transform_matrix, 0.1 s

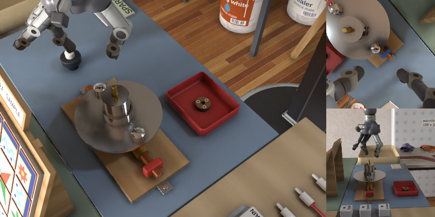R 692 -195 1019, 0 0 -100, 68 -74 0, 61, tips 0 -43 176, 30 124 158, 0 41 178, -30 125 157. Camera 890 298 1515, -36 -47 -80, -80 60 0
matrix: 0.737 0.676 0.003 0.692 0.676 -0.737 0.000 -0.195 0.002 0.003 -1.000 1.019; gripper: 0.061; thumb: 0.000 -0.043 0.176; index: 0.030 0.124 0.158; middle: 0.000 0.041 0.178; ring: -0.030 0.125 0.157

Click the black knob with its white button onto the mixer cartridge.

matrix: 0.749 0.663 0.002 0.693 0.663 -0.749 -0.001 -0.246 0.002 0.002 -1.000 0.988; thumb: 0.000 -0.044 0.176
